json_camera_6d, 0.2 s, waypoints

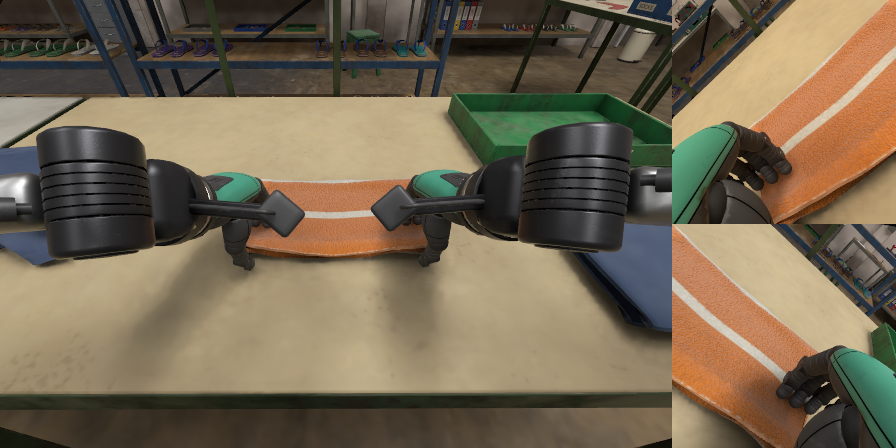R 111 17 390, -2 61 79, -12 -79 60, 52, tips 15 14 125, 21 80 125, 4 80 125, -13 81 122, -28 83 109. L -109 21 386, 2 61 79, -12 79 -60, 52, tips 15 -14 125, 21 -80 125, 4 -80 125, -13 -81 122, -27 -83 109. Base. Head 0 24. Camera 304, 0 -72 -69
{"right": {"position": [0.111, 0.017, 0.390], "rotation": [-0.993, 0.085, -0.088, -0.121, -0.789, 0.602], "gripper": 0.052, "thumb": [0.015, 0.014, 0.125], "index": [0.021, 0.080, 0.125], "middle": [0.004, 0.080, 0.125], "ring": [-0.013, 0.081, 0.122], "little": [-0.028, 0.083, 0.109]}, "left": {"position": [-0.109, 0.021, 0.386], "rotation": [0.992, 0.086, -0.087, -0.122, 0.788, -0.603], "gripper": 0.052, "thumb": [0.015, -0.014, 0.125], "index": [0.021, -0.080, 0.125], "middle": [0.004, -0.080, 0.125], "ring": [-0.013, -0.081, 0.122], "little": [-0.027, -0.083, 0.109]}, "base": [0.000, 0.000, 0.000], "head": [-0.002, 0.421]}

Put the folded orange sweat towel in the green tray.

{"right": {"position": [0.111, 0.020, 0.394], "rotation": [-0.993, 0.084, -0.088, -0.120, -0.789, 0.603], "gripper": 0.052, "thumb": [0.015, 0.013, 0.125], "index": [0.021, 0.080, 0.125], "middle": [0.004, 0.080, 0.126], "ring": [-0.013, 0.081, 0.122], "little": [-0.028, 0.083, 0.109]}, "left": {"position": [-0.109, 0.023, 0.390], "rotation": [0.992, 0.087, -0.087, -0.122, 0.788, -0.603], "gripper": 0.052, "thumb": [0.015, -0.013, 0.125], "index": [0.021, -0.081, 0.125], "middle": [0.004, -0.080, 0.125], "ring": [-0.013, -0.081, 0.122], "little": [-0.027, -0.083, 0.109]}, "base": [0.000, 0.000, 0.000], "head": [-0.003, 0.421]}
